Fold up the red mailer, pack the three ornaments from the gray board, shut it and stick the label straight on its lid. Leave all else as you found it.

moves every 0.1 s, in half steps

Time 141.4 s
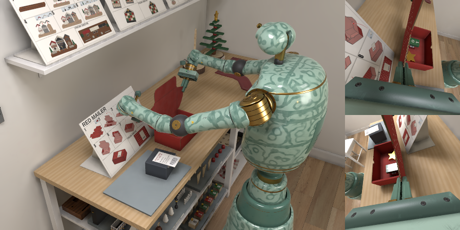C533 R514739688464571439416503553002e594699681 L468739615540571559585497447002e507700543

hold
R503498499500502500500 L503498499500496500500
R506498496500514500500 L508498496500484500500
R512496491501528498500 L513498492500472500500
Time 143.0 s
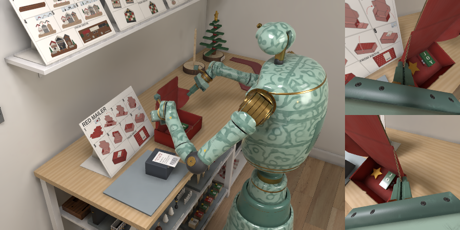C533 R521739677428569492488498599002e630722681 L482739613475569568595502532002e523726514

R506502479502534505500 L521502506505466504500e537534516
R505504481502534505500 L519502505505466504500e541536521
R503504480501534504500 L519502507505466504500
R503504480500534506500 L519502507505466504500
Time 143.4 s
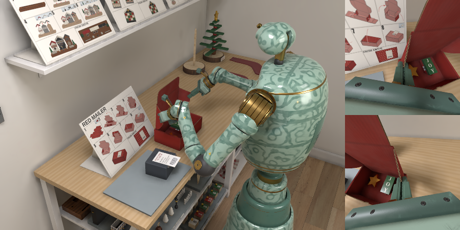C533 R522740673426566512514497599002e631729674 L486739614456566561583504556002e532733518

R501504479502536507500 L521504508507466505500
R501504479502536507500 L520504509507466505500
R501504481501534509500 L518504509508466503500
R499504480501534509500 L517504511509466503500
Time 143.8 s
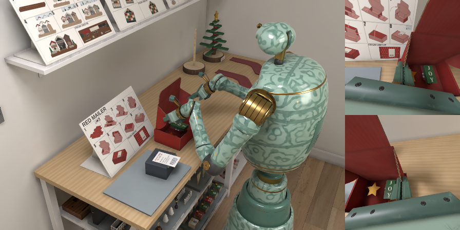C533 R522741669428561532540498592002e628737662 L490741616439561551565502576002e542739526

R498504482500534511500 L517504511509466505500
R500506483502532511500 L516504508511468506500
R507512486508522520500 L517512500515480516500
R517522487516508527500 L519520490518492526500e515510446
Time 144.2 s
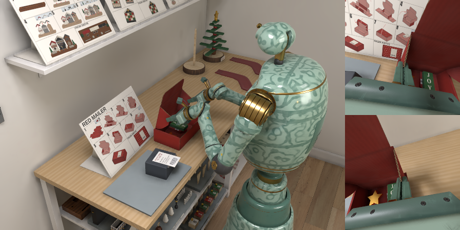C533 R523743665429551548557501582002e627742650 L493743617426551543550500587002e552743531

R523526489521502531500 L521526484519498530500e509508429
R523528489520502533500 L520528486520500533500
R520530492520502533500e553500500 L517530487520500533500
R517532494521502531500 L515534488519498530500
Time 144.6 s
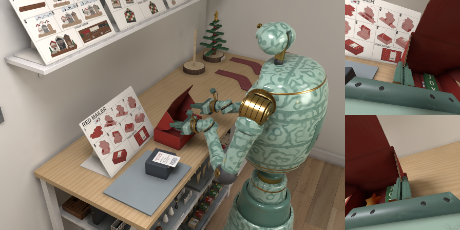C533 R527749663420525554556502583002e640742651 L497749614417525549551499586002e555744518

R513530494518500526500 L512532490518498528500
R510528495515500523500 L510528491513500522500
R507518498510500514500 L506518494508500513500
L503510497504500506500
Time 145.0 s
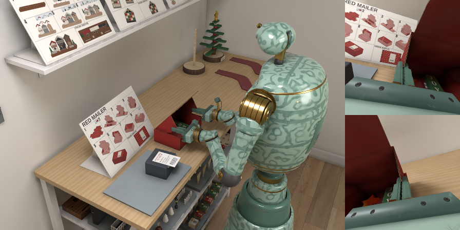C533 R529754662417509555555502583002e644743649 L499753613414509551551499586002e558744514

R502502501
hold
hold
R500498500500502500520
L501500498
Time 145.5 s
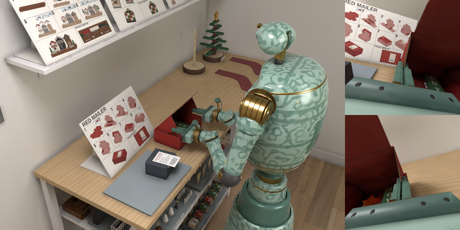C533 R529754662417509555555502583010e644743649 L499753613414509551551499586002e558744514

hold
hold
R515498493
R540494478
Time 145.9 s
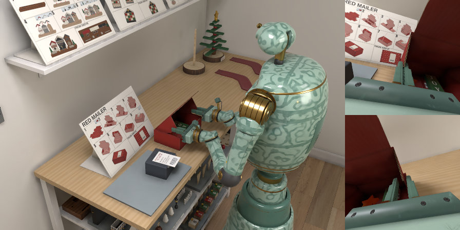C533 R530753661417509555556502583022e645743648 L499754613414508551551499586002e558744514

R551490482498498493500
R539484504496494482503e537486526
R526482529493492472505e522480551
R516478544493492468500e509474563
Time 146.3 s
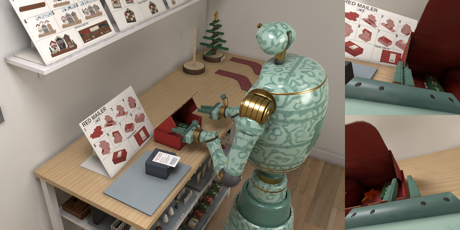C533 R538751661417520552553498585027e653740653 L499754613414509551551499586002e558744514

R514476550493490466503
R514476550492490463500
R513476547492488463503
R508474541493488466500
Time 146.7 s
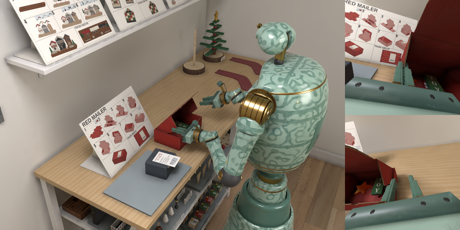C533 R542745672422544545545489589033e653733667 L499754613414508551551499586002e558744514

R505474534495486466504
R498472523499482468500
R493468512502478471505e463456555
R488466504502474471500e457458548
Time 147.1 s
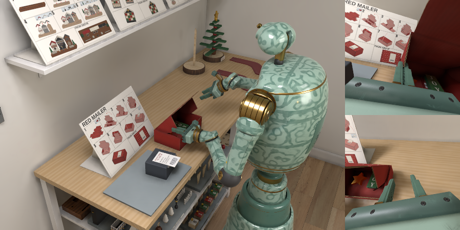C533 R541739678429561535530481594042e647725679 L499754613414508551551499586002e558744514

R484466503504474472504e451462540
R484466503504474472500
R487466502504474472505
R485464501503474474500
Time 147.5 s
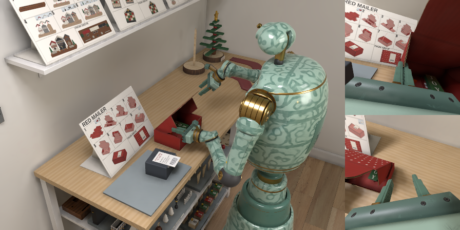C533 R538732679438575524507474596051e637716687 L499754613414508551551499586002e558744514

R485464501503474474504
R486466503504474472500
R486466503504474472505
R487464502505474474500
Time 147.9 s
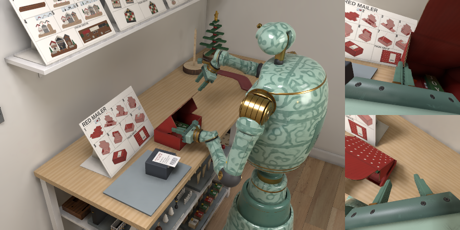C533 R535725679450585515483473595060e625708691 L499754613414508551551499586002e558744514

R487464500505474474504
R484466496503474474500
R480472484503474475504
R476478468504472476500
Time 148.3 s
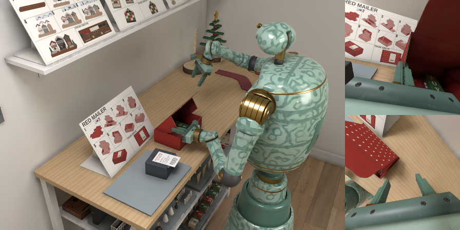C533 R532718678465593509459476588068e613698693 L499754613414508551551499586002e558744514

R471484451504472478503
R464488436503472480500
R460494422501472481503e423478461
R459498415500472483500e424484451
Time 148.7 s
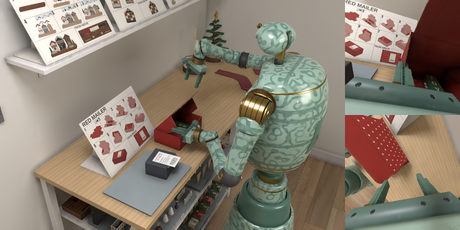C533 R524716665479598505438483577074e597691687 L499754613414508551551499586002e558744514

R459500413500472483503e426482446
R457500412502472484500
R459500415502472484503
R460498417501472485500
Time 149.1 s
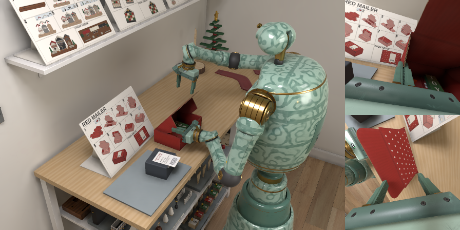C533 R515716647492600503422492562080e581686674 L499754613414508551551499586002e558744514

R470498436500478489500
R485498465500488494500
R496498488
R499500497
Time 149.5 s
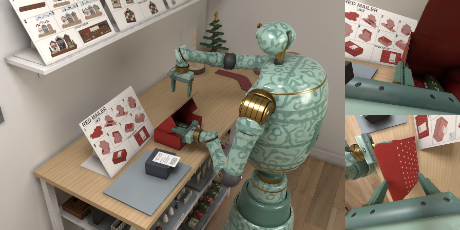C533 R510716638497600502415497553080e574683666 L499754613414508551551499586002e558744514

hold
hold
hold
R496526499e502528490
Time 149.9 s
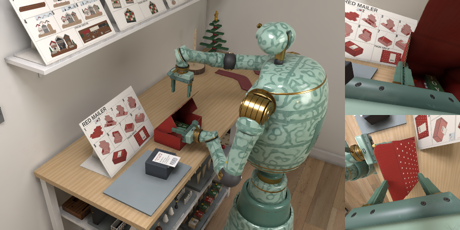C533 R510716638497600502415496553080e574683666 L499754613414508551551499586002e558744514

R493550495
R503548492
R514532490
R519528490
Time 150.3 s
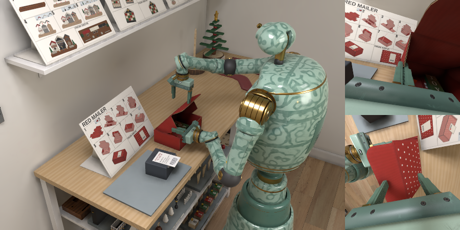C533 R511725636497600502415497553079e575690664 L499754613414508551551499586002e558744514

R516534491
R511536493
R508538495
R503538499
